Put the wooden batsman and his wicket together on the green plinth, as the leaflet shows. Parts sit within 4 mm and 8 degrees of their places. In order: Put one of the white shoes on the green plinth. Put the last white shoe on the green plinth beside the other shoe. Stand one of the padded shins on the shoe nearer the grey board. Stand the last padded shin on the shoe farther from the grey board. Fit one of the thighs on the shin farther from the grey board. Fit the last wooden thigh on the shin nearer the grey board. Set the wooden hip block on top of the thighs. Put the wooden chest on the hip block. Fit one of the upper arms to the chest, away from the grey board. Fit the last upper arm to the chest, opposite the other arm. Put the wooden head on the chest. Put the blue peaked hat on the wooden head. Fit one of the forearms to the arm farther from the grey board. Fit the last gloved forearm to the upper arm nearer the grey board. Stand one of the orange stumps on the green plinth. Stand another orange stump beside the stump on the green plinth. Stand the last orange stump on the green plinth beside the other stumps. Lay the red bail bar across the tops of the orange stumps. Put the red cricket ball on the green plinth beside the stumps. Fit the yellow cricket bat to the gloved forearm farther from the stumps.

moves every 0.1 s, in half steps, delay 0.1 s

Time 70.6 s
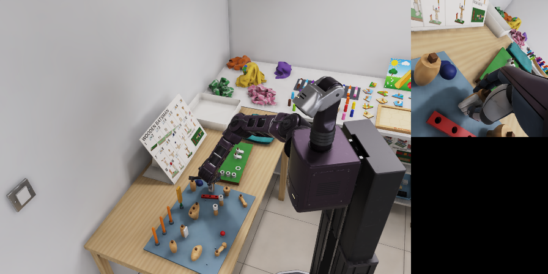C540 R486824546500600500522500598022t513523604i520558605m505558605r492534554l483533549e524732540

Rr500500498l500500498
Rr500500498l500500498
R502496499
R503482501t501516495r500500498l500500498
R504464507
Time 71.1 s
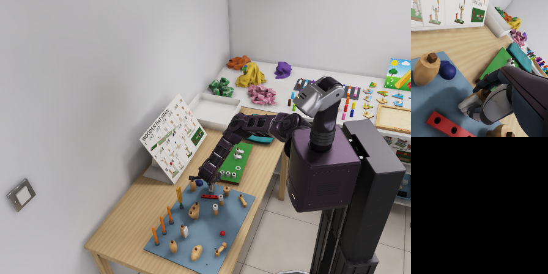C540 R486824547500600500522500598022t513523604i520557605m506558605r492533551l482533546e524731541

R513456519500494500500
R521456533500486500500r500501498l500501499
R525462538500476500500
R525468536500468500500
R522470535500462500500
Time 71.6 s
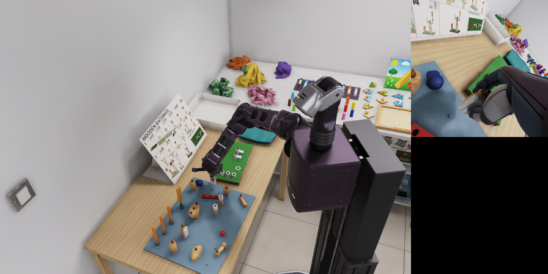C540 R490814554500600500510500600022t513523604i520557605m506558605r492534548l482534544e532722550

R522472535500462500500r499501499l500501499
R525474536500462500500
R525474538500462500500
R525474536500462500500
R523474537500462500500
